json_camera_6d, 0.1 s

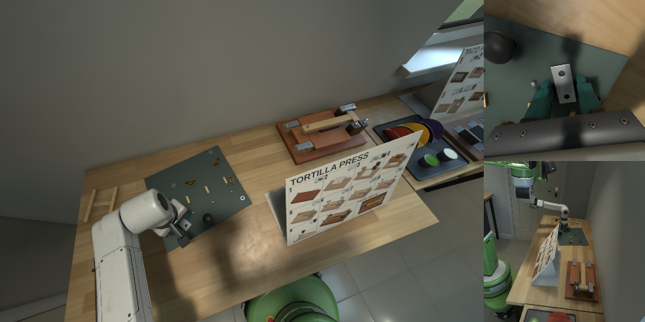R -211 211 560, 0 46 89, -57 73 -38, 40. Base. Head -17 63. Camera 619, 0 -45 -89
{"arm": {"position": [-0.211, 0.211, 0.560], "rotation": [0.824, 0.504, -0.258, -0.566, 0.733, -0.378], "gripper": 0.040}, "base": [0.000, 0.000, 0.000], "head": [-0.299, 1.100]}

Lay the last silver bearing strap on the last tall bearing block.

{"arm": {"position": [-0.211, 0.211, 0.561], "rotation": [0.824, 0.504, -0.258, -0.566, 0.732, -0.379], "gripper": 0.023}, "base": [0.000, 0.000, 0.000], "head": [-0.298, 1.100]}
